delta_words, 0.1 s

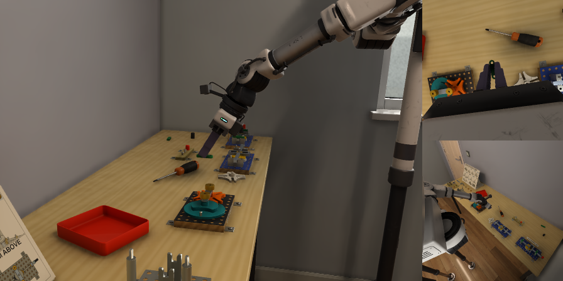R -8 256 970, -49 87 7, 16 2 99, 10. Base. Camera 350, 1 23 97, 100 -3 0

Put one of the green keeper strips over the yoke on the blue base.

R right 29 down 1 away 47 cw 1 close 10 B500500500
